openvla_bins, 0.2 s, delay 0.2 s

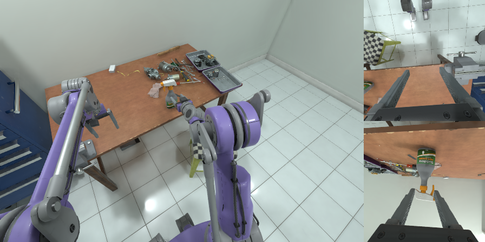R -30 -137 902, -36 -48 80, -92 31 -24, 50. L -334 42 692, 0 61 79, -84 43 -33, 80. Camera 817, 0 -61 -79

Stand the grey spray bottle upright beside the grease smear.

done
